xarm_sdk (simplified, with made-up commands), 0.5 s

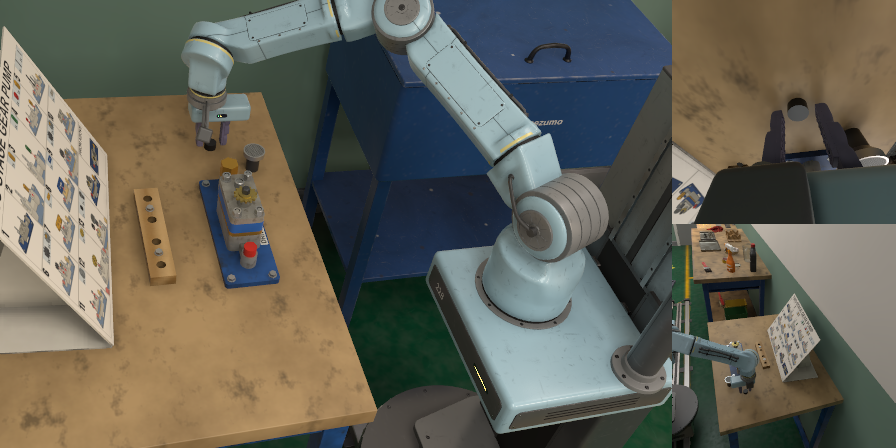R 526 -429 23, 0 0 -100, -100 0 0, 32. Camera 821 788 1071, -32 -65 -69, -94 28 17
arm.set_servo_cartesian([525.7, -429.0, 22.7, -179.8, 0.1, -89.9])
arm.set_gripper_position(374)

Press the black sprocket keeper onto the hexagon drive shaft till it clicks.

arm.set_servo_cartesian([522.7, -429.4, 15.8, -179.9, 0.2, -90.4])
